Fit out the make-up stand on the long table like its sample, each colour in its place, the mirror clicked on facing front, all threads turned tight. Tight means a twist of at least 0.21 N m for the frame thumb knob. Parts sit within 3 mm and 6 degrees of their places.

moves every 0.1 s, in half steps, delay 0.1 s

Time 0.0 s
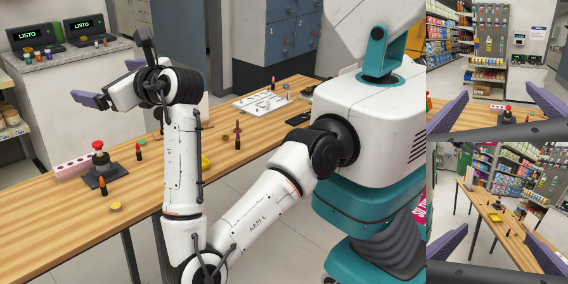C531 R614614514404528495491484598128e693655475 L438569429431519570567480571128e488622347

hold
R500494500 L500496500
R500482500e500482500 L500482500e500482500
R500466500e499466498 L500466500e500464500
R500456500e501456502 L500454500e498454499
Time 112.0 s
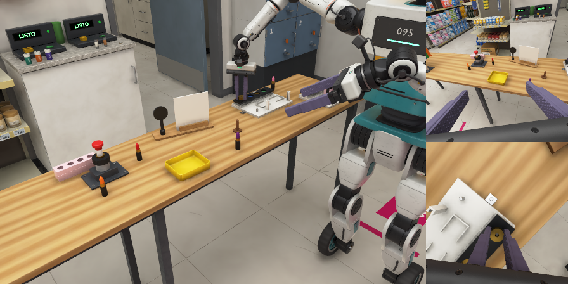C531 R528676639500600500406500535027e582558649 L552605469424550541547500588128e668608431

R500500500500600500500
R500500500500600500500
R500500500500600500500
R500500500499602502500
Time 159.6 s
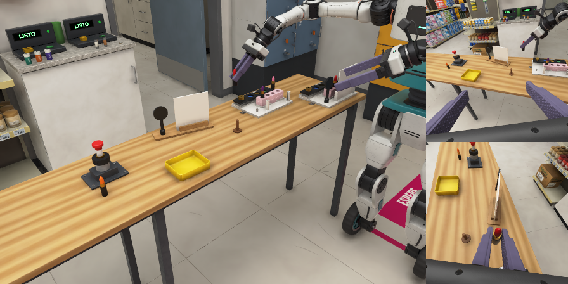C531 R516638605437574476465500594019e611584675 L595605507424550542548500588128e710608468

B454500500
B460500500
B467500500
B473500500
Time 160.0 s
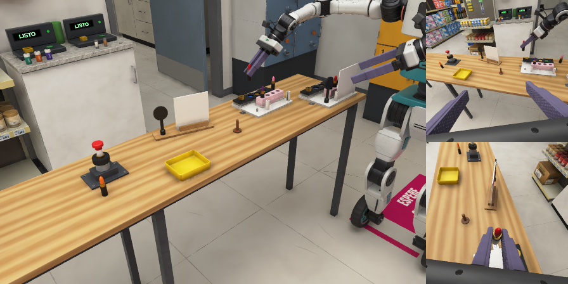C531 R533638618437574476465500594019e627584688 L611605520424550542548500588128e726608481

B480500500
B487500500
B494500500
hold
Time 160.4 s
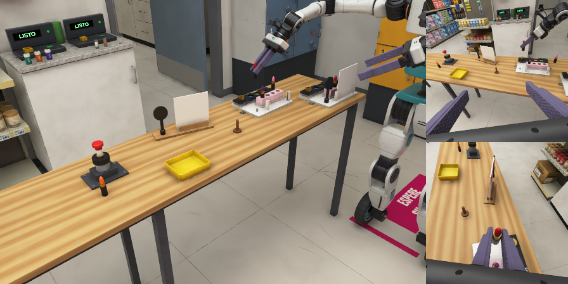C531 R540638625437574476465500594019e634584694 L618605526424550542548500588128e734608487

hold
hold
hold
R514504510500492500500
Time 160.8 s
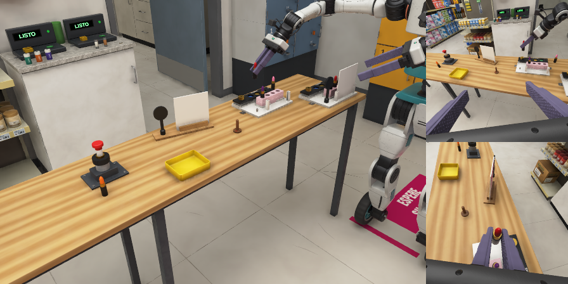C531 R540639624437574477465500594019e634584694 L618605526424550542548500588128e734608487

R528512520500484500500
R543518533500476500500
R553524540501470498500
R559536541501468498500
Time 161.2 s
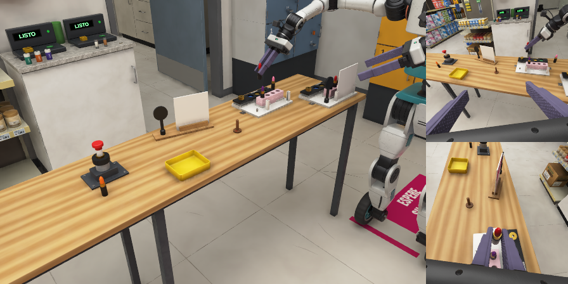C531 R547642630441574468452499588019e640579700 L618605526424550542548500588128e734608487

R554550538499470498500
R534564528498480499500
R515572514500490500500
R505566504
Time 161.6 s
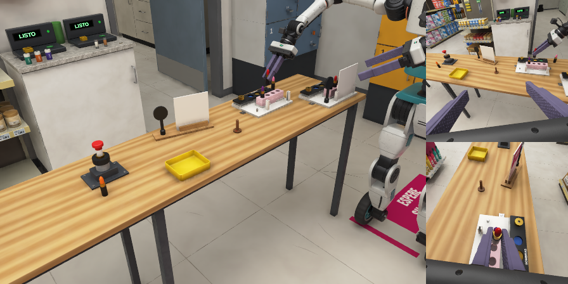C531 R557654637448574457437500578019e648572706 L618605526424550542548500588128e734608487

R502546499
R500522500
hold
R500500500
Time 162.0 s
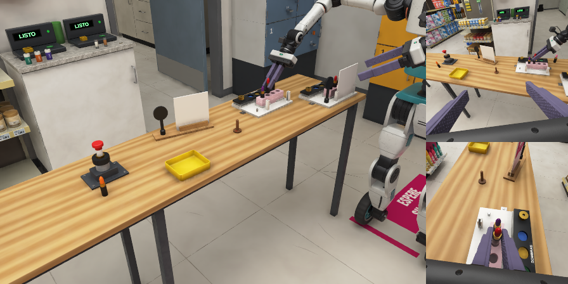C531 R557662637449574457436500577019e645575704 L618605526424550542548500588128e734608487

hold
R500502500
R502510501
R502518501
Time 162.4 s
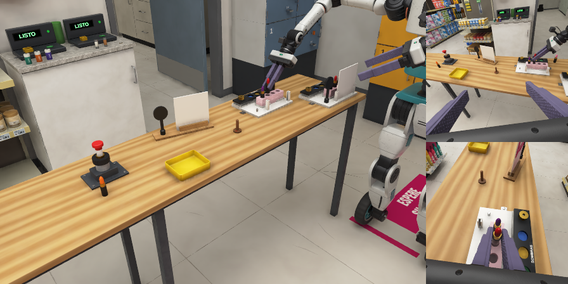C531 R557663637449574457436500577019e645575704 L618605526424550542548500588128e734608487

R500520500
R500518500
R500522500
R500524500
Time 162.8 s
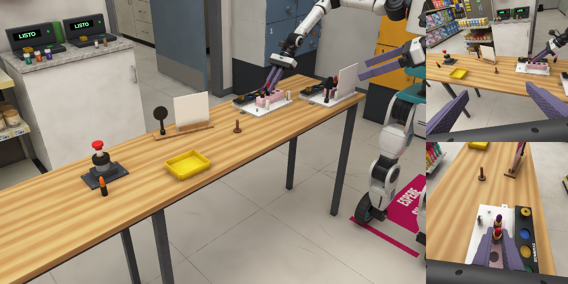C531 R557667637449574457436500577019e644577703 L618605526424550542548500588128e734608487

R500516500
hold
R502502501
hold
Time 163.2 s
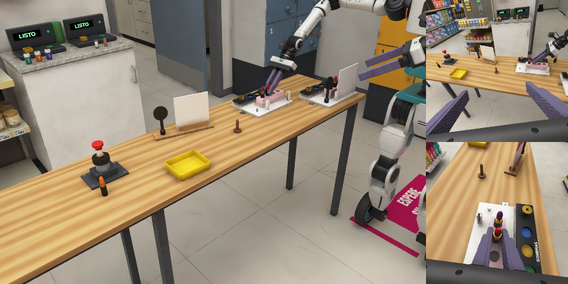C531 R557670637448574457436500577019e643578703 L618605526424550542548500588128e734608487

R500502500500500500517
hold
hold
hold
hold
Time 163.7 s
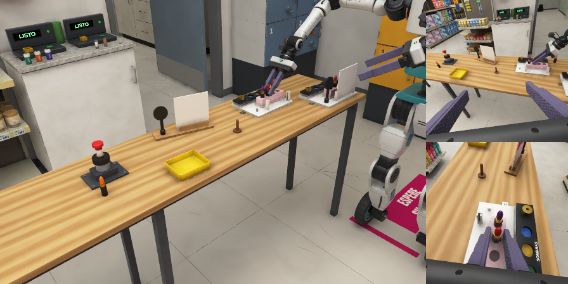C531 R557670637449574457436500577035e643578703 L618605526424550542548500588128e734608487

hold
R502496501
R509486507
R517472515
R522454518
